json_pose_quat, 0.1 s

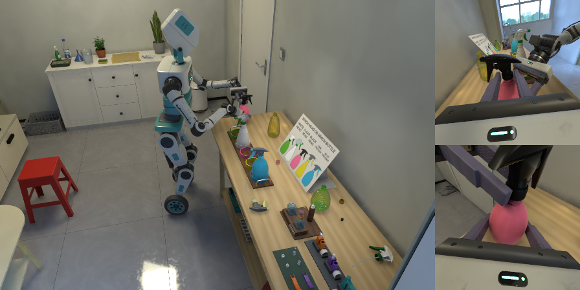R 536 25 56, 53 64 -56, 77 -63 0, 87. L 525 20 163, 26 -94 -19, -96 -27 0, 38. Base. Camera 466 -2089 1239, -6 82 -57, 100 6 -2
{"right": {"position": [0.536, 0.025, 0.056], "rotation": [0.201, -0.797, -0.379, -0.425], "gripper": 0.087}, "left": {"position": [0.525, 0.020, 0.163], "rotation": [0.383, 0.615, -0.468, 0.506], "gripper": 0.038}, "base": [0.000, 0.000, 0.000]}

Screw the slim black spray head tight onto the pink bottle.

{"right": {"position": [0.536, 0.025, 0.054], "rotation": [0.200, -0.798, -0.379, -0.424], "gripper": 0.081}, "left": {"position": [0.515, 0.051, 0.179], "rotation": [0.386, 0.627, -0.461, 0.495], "gripper": 0.070}}
